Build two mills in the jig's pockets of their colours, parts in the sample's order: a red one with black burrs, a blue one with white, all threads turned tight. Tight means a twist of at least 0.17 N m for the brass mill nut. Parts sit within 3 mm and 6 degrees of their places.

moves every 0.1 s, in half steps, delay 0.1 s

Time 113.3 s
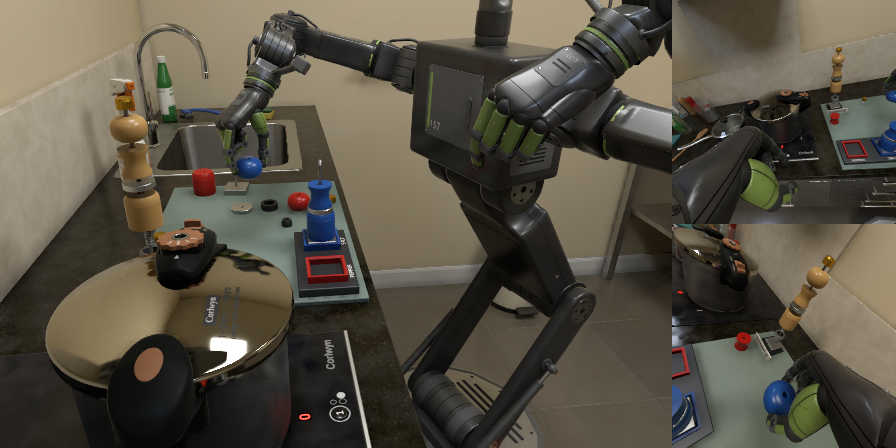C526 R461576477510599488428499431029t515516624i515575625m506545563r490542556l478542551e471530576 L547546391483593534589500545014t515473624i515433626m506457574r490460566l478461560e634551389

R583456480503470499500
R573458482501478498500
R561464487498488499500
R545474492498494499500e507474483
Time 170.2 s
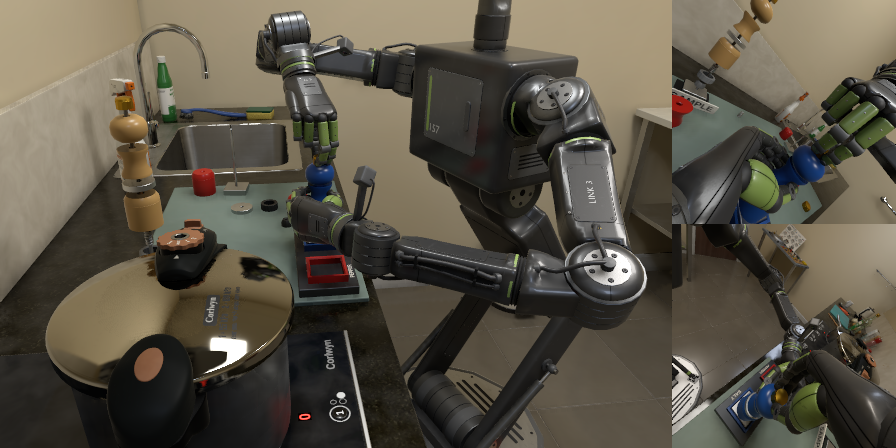C526 R492569466500600500523500403015t515530624i524560625m506561625r490541558l479541552e468533560 L493587463508509599600500492025t515474624i521434625m504434625r487431622l472417610e584586388

R499498502497592501500e516442495
R499498502497594501500
R498498504499598502500r500501499l500501499
R499498502499602502500
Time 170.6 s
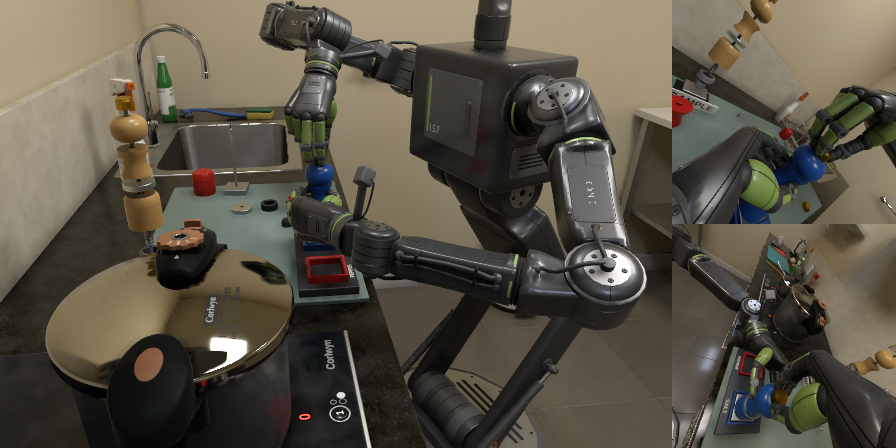C526 R493569466500600500455500411015t516530624i524560625m506560625r490541557l478541551e471520555 L493587463508509599600501492025t515474624i521434625m504434625r487431622l472417610e584587388

R499496502499606502500e534440414
R499496502498610504500e548432408
R499496502498608504500
R498494504498608504500t500518494r499501500e551464411
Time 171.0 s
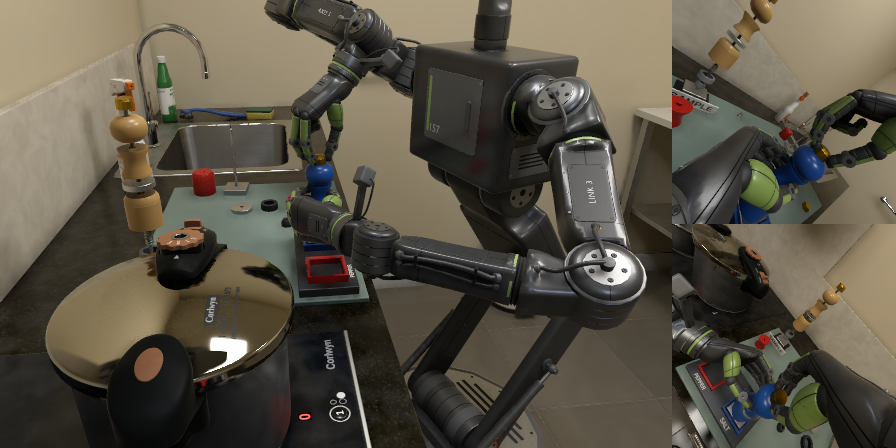C526 R492569466500600500408500461015t516530624i524560625m506560625r490542556l478542551e478510541 L493587463508509599600501492025t515474624i521434625m504434625r487431622l472417610e584586388

R498494504498608504500e563456422
R498494504496608503500e567460431
R501494503496608503500e529510436
R501494503497578501500e494542456
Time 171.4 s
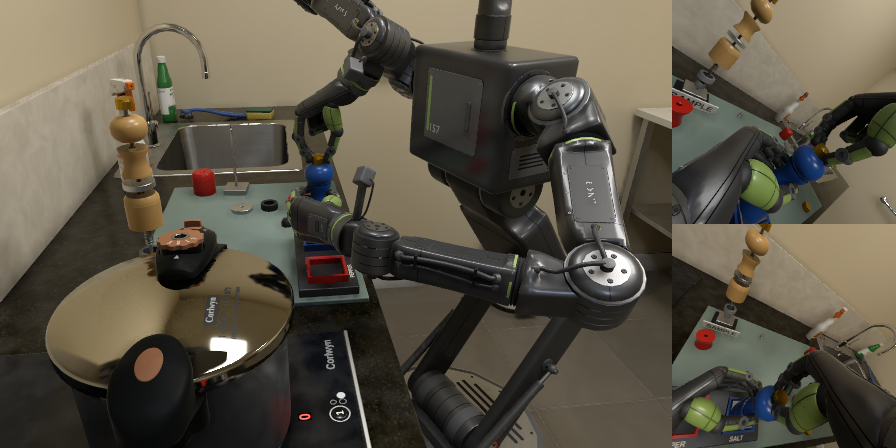C526 R493569466499600500414500550015t513529624i523559625m506561626r490543556l478542551e491504520 L493587463508508599600501492025t515474624i521434625m504434625r487430622l472417610e584586388

R499494502498534499500
Rt504518495m499489495
hold
R503494504
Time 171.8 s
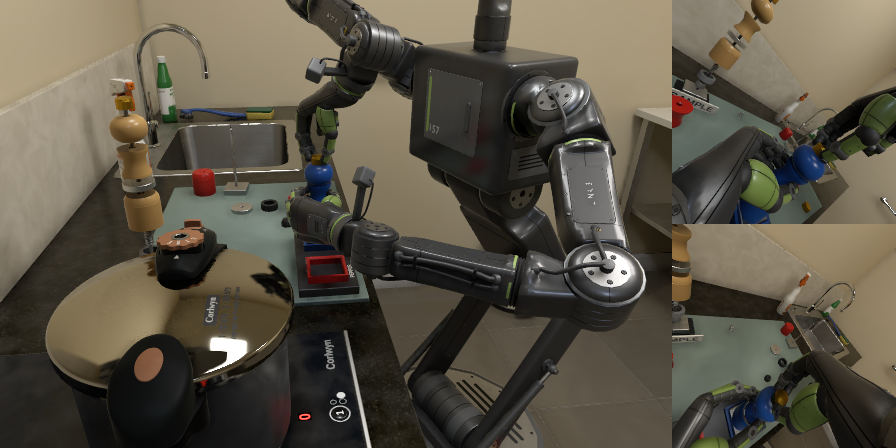C526 R492569466500600500429500570015t513530624i523559625m506561626r490543556l478542551e490507518 L492587463508508599600500492025t516474624i521434625m504434625r487430622l472417610e584587388

hold
Rt503513496i499495498m500492496
R501494503500488500500t501505499i500498499m500497499
R500494504500470500500t500499500i500501500m500501500e503482515
